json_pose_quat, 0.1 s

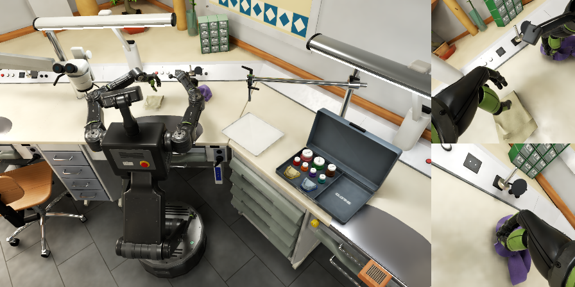R 741 -146 45, 7 -2 -100, 96 -28 7, 0, tips 14 43 123, 23 50 125, 5 51 124, -10 43 56, -22 42 51. L 670 72 120, 8 -16 -98, -98 16 -10, 35, tips 15 -22 124, 24 -72 125, 6 -72 125, -10 -40 66, -22 -39 59. Base. Camera -938 -536 1235, 69 10 -71, 8 -99 -6
{"right": {"position": [0.741, -0.146, 0.045], "rotation": [0.028, 0.798, 0.601, 0.021], "gripper": 0.000, "thumb": [0.014, 0.043, 0.123], "index": [0.023, 0.050, 0.125], "middle": [0.005, 0.051, 0.124], "ring": [-0.010, 0.043, 0.056], "little": [-0.022, 0.042, 0.051]}, "left": {"position": [0.670, 0.072, 0.120], "rotation": [0.021, 0.644, -0.760, 0.086], "gripper": 0.035, "thumb": [0.015, -0.022, 0.124], "index": [0.024, -0.072, 0.125], "middle": [0.006, -0.072, 0.125], "ring": [-0.010, -0.040, 0.066], "little": [-0.022, -0.039, 0.059]}, "base": [0.000, 0.000, 0.000]}

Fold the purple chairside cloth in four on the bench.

{"right": {"position": [0.741, -0.146, 0.047], "rotation": [0.027, 0.798, 0.602, 0.023], "thumb": [0.019, 0.072, 0.106], "index": [0.019, 0.034, 0.117], "middle": [0.005, 0.037, 0.115], "ring": [-0.010, 0.043, 0.057], "little": [-0.021, 0.042, 0.051]}, "left": {"index": [0.024, -0.072, 0.126], "little": [-0.021, -0.039, 0.059]}}
